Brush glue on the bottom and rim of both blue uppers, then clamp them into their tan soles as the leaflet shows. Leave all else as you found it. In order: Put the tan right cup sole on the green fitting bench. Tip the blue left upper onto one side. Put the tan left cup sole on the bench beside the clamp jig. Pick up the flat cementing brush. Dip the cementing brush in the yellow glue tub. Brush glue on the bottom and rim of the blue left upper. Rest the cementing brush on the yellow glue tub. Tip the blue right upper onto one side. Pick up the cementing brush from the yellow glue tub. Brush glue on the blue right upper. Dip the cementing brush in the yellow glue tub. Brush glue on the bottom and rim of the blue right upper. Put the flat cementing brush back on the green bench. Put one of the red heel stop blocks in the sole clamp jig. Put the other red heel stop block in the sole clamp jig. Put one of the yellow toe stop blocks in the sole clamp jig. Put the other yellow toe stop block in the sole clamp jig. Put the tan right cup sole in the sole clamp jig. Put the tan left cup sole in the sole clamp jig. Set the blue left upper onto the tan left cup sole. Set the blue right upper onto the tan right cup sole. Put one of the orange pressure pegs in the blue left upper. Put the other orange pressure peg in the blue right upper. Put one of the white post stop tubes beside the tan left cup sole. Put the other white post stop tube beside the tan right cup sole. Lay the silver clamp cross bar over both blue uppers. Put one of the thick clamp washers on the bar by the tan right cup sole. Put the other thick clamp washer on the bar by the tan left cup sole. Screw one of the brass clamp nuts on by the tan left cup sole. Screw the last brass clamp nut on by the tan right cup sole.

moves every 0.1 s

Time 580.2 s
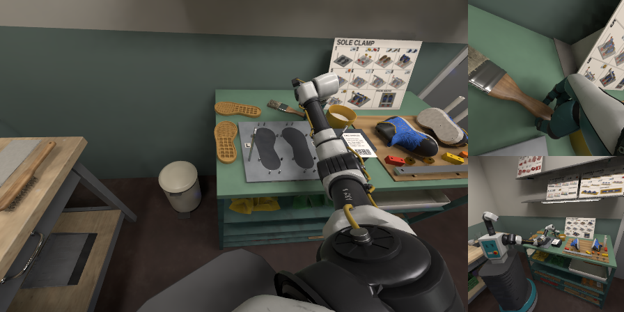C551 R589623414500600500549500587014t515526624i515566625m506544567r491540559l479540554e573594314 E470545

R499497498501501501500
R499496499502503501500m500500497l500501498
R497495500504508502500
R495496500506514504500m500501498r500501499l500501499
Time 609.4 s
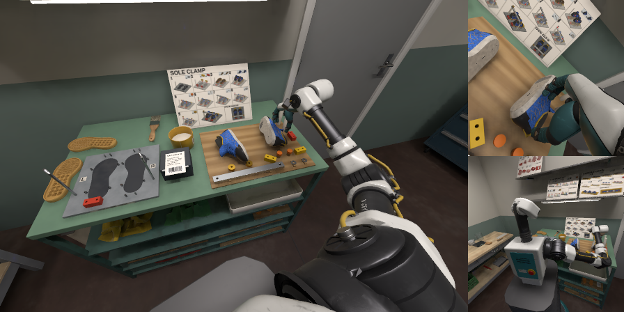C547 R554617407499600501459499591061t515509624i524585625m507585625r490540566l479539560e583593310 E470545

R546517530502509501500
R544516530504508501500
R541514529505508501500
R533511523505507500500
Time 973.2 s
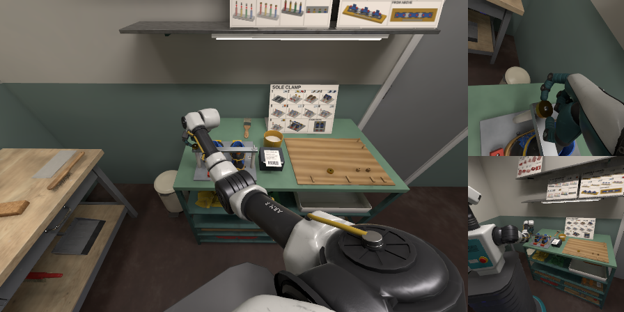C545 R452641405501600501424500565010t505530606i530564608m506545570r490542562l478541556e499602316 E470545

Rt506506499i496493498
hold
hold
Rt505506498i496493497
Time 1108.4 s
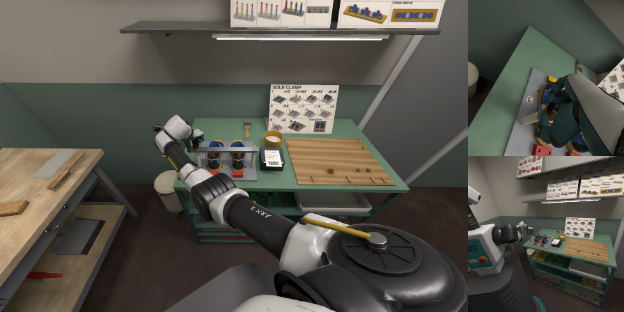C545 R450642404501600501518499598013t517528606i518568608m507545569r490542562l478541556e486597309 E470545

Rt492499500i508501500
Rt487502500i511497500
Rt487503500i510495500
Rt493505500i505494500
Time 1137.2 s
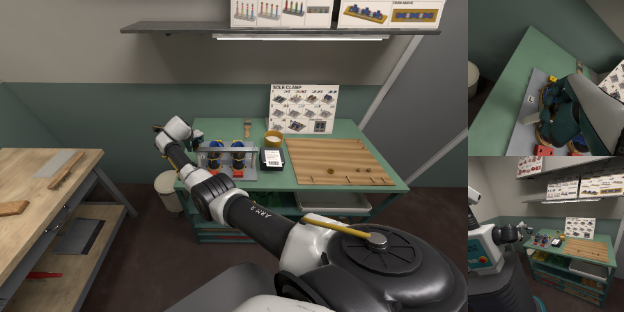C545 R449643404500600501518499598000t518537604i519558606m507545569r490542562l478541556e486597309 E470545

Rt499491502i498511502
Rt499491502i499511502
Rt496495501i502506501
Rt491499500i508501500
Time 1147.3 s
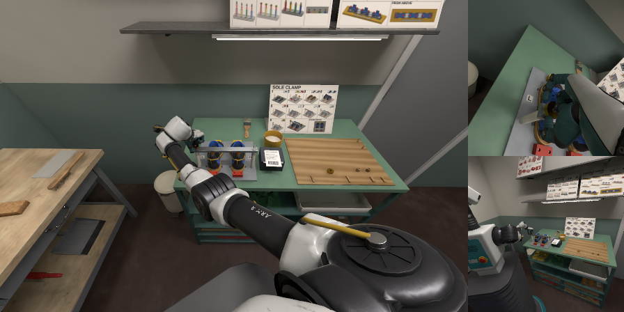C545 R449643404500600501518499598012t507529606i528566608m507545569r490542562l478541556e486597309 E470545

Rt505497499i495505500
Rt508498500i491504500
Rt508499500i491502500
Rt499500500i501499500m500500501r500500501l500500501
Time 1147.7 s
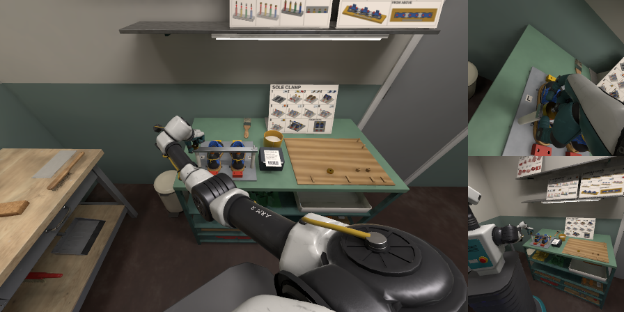C545 R450642404500600501518499598017t516526606i519570608m507545569r490542562l478541556e486597309 E470545

Rt500498501i499500500m500499504r500500502l501499502
Rt502498500i498500499m500499504l501499503
Rt503493501i495505499m500499504r500500502
Rt501493500i497506499r500499501
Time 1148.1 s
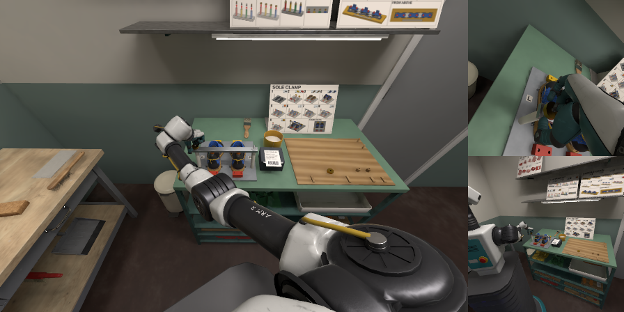C545 R449642404500600501518499598022t516522607i517573608m507544574r490542564l479539559e486597309 E470545

Rr500499501
Rr500499501
Rt500499500
R500497498r500499501
hold
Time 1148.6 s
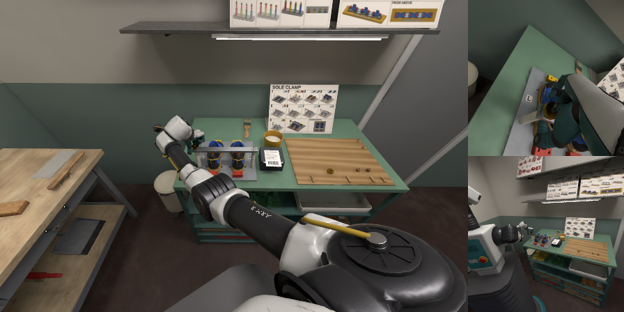C545 R450642404500600501518499598027t516518607i516576607m507544574r490540566l479539560e486597309 E470545

R500497498500498500500
R500498499500495500500
R501498499500490500500
R501497499501486500500
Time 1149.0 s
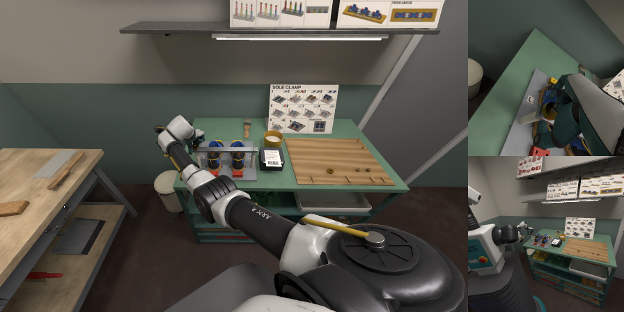C545 R450642404500600501508499600027t516518607i516576607m507544575r490540566l479539560e487599309 E470545

R501498499501483500500
R502498499500482500500
R502498499500481500500
R501498499500481500500
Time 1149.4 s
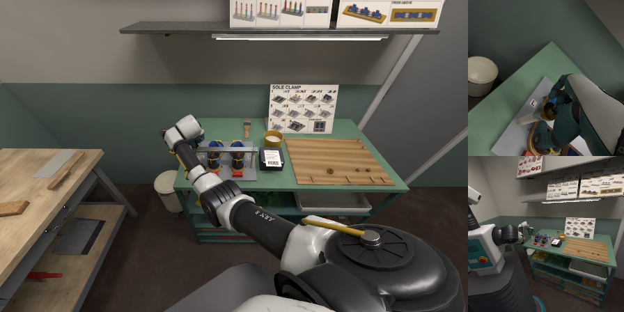C545 R450642404500600501481499598027t516518607i516576607m507544575r490540566l479539560e490603308 E470545

R501498499500481500500
R501498498500482500500
R501498498500482500500
R501498499500482500500
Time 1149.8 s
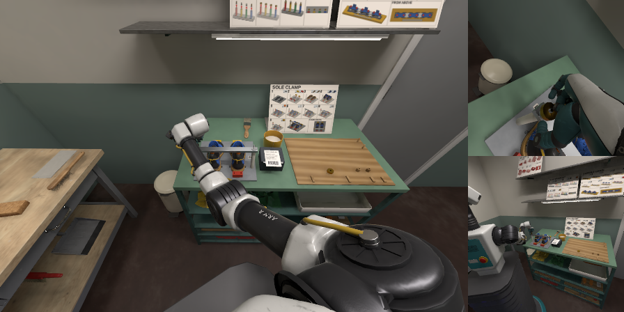C545 R451642404500600501456499590027t516518607i516576607m507544575r490540566l479539560e493605310 E470545

R502498499500481500500
R501498499500481500500
R501498499500482500500
R501498499500482500500
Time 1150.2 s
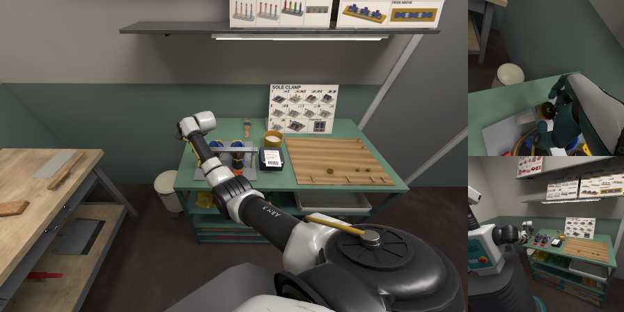C545 R451642404500600501434499575027t516518607i516576607m507544575r490540566l479539560e497604313 E470545

R502499499499481500500
R501498499499482500500
R501498499500485501500
R500498498500488501500
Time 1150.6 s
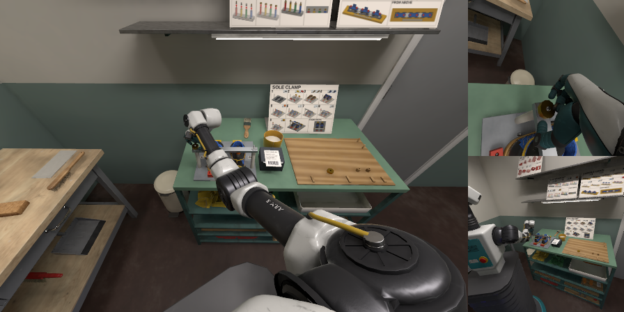C545 R452642404500600500418500557027t516518607i516576607m507544575r490540566l479539560e500600317 E470545

R500498498500493500500
hold
hold
hold
Rt501505500i501495500
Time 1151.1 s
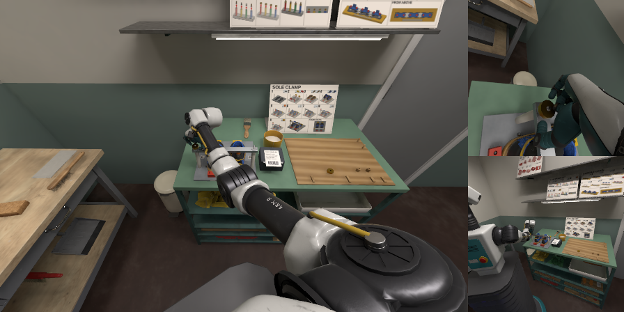C545 R452642404500600500415500553027t516518607i516576607m507544575r490540566l479539560e500599319 E470545

hold
hold
Rt500502500i500495501
hold
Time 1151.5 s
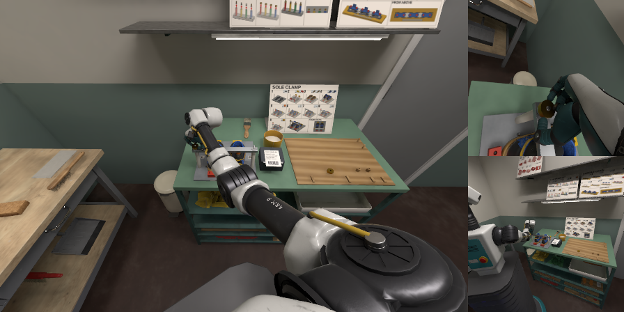C545 R452642404500600500415500553019t517523607i517569608m507544575r490540566l479539560e500599319 E470545

Rt499498500i500495500
Rt500496500i501494500
Rt500500499i500498499
Rt501505499i501496498m500500498r500500498l500500499
Rt500509498i501494496m500500497r500500497l500500497
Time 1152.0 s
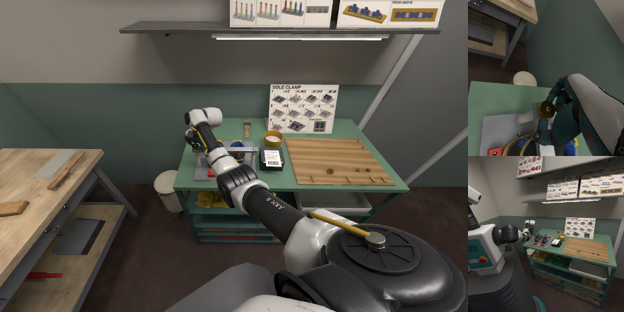C545 R452642404500600500415500553016t517524606i517566608m507544573r490540565l479539559e500599318 E470545

R501498498t501509498i502492496m500500497r500500497
Rm500500497r500500497l501500497
Rt501508498i502490496m500500497r500500497l501501498
Rm500500497r500500497l501501498
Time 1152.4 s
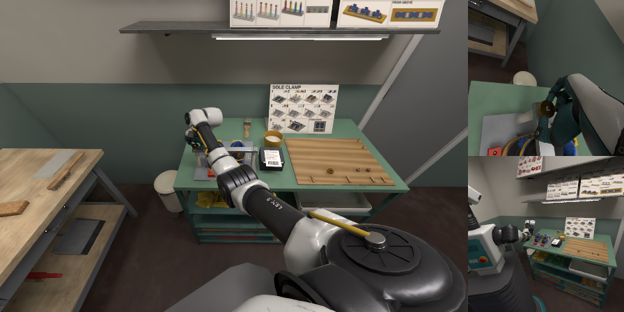C545 R452642404500600500415500553014t517526606i518567608m507544569r490540561l479540555e500599318 E470545

Rm500500497r500500497l500500498
Ri501489495m500500497r500500497l500500498
hold
Rm500500497r500501498l500501498
R500498498500504500500
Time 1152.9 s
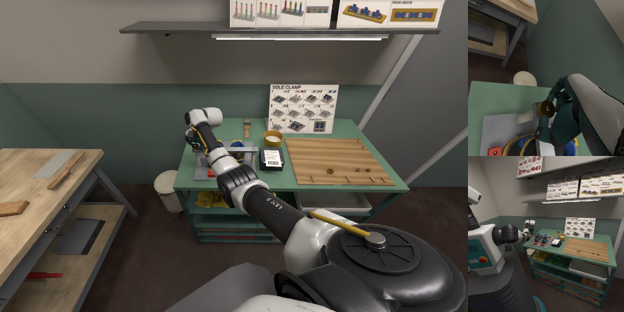C545 R452642404500600500415500553014t517526606i517567608m507544566r491540558l479540553e500599319 E470545

R500498498500508500500
R500498498501510500500m500501498r499501499l500501499
R501498498501509500500
R501498499500507500500
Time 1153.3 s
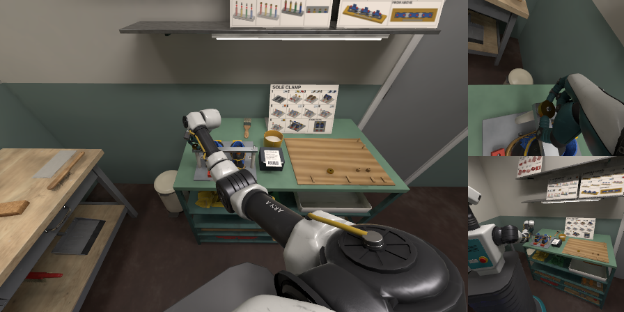C545 R452642404500600501422499563014t515527606i517567608m507545563r490541557l478542551e500602316 E470545

R500498499500498500500i502489495r500502499
hold
R500498498
hold
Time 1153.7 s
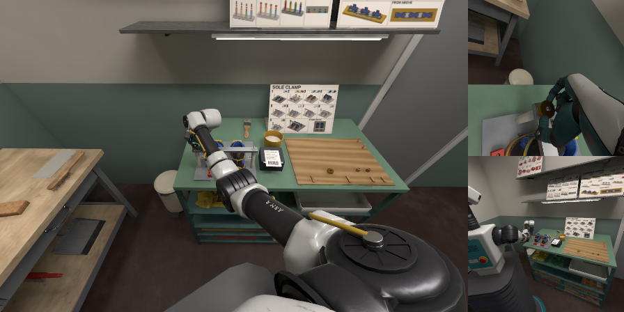C545 R452642404500600500421499561014t516526606i517567608m507545563r490543556l478542551e500601317 E470545

hold
Rt502509496i502487494
Rt502513494i503483491
Rt502514494
Rt503515494i504481491
hold
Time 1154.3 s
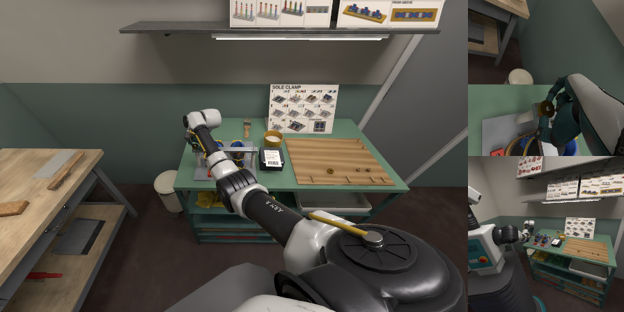C545 R452642404500600501421499561014t517526606i520566609m507545563r490543556l478542551e500601316 E470545

hold
hold
R499498496500503500500
R499498496500506500500
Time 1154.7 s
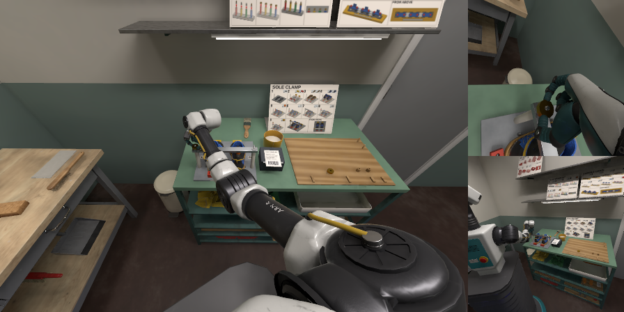C545 R452642404500600501423499564014t517526607i523566609m507545563r490543556l478542551e500601316 E470545

R499499496500507500500
R498499496500507500500
R498499497500507500500t504516492i498482489
R499499497500507500500
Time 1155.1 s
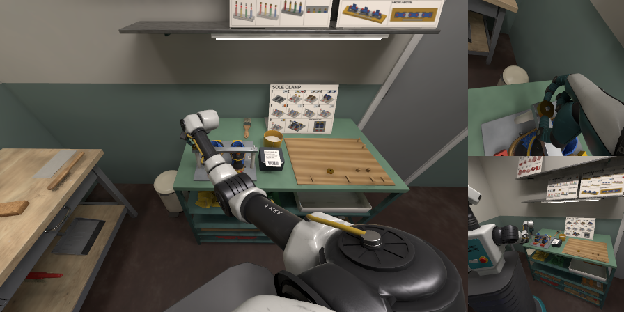C545 R452642404500600500430499571014t515527607i522566609m507545563r490543556l478542551e498603315 E470545

R499499497500507500500
R500498499500499500500
hold
hold
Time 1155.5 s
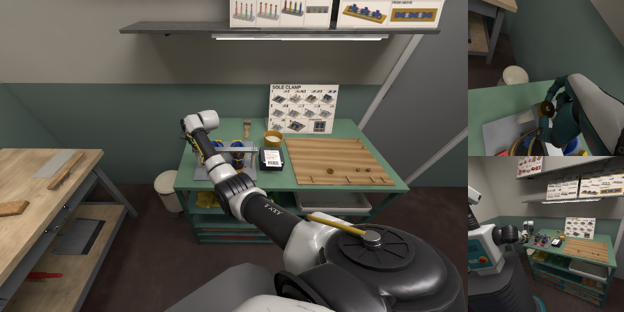C545 R452642404499600500429499571014t516527607i520566609m507545563r490543556l478542551e499603315 E470545

hold
Rt505516493i501482490
hold
R500498498500503500500
R500498498500506500500
R500498498500507500500
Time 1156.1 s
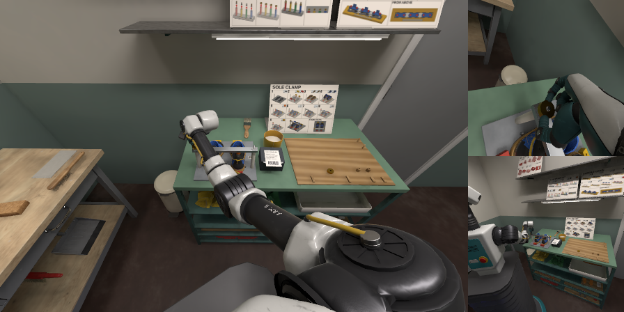C545 R452642404499600500433499574014t516527607i519566609m507545563r490543556l478542551e498603314 E470545

R500498498501507500500
R500498498501507500500
R500498498500507500500
R500498499500505499500t507516493
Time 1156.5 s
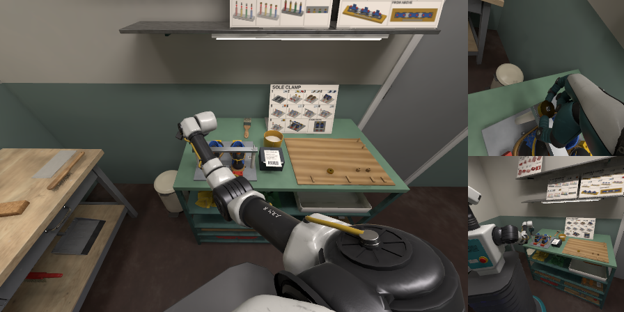C545 R452642404499600500439499579014t516527607i519566609m507545563r490543556l478542551e498605313 E470545

R500498499500504499500
R500498498500503500500
R500498498500503500500
R500498498500503500500
